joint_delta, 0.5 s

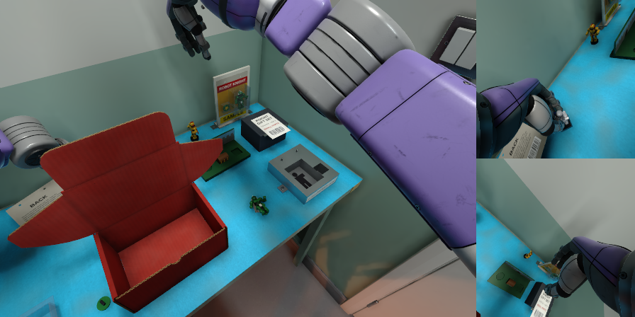R joints 110 -4 -51 45 40 -91 4, 660 1 353, -2 -32 -95, 89 43 -17, 43, tips 15 18 125, 24 76 126, 7 75 126, -10 40 66. L joints 114 52 -122 89 65 -41 56, 557 292 79, -15 -1 -99, -99 -6 15, 16, tips 15 -28 124, 25 -58 126, 6 -60 125, -10 -42 56. Torso joints 468. Base. Head -8 47. Camera 148 -11 556, 68 -9 -73, -14 -99 0

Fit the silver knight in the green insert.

R499501500501500500500501t501500500i500500500m500500500r500500500 L526480511503520458519485t501487497i498506498m500506498r500499500 B500500500
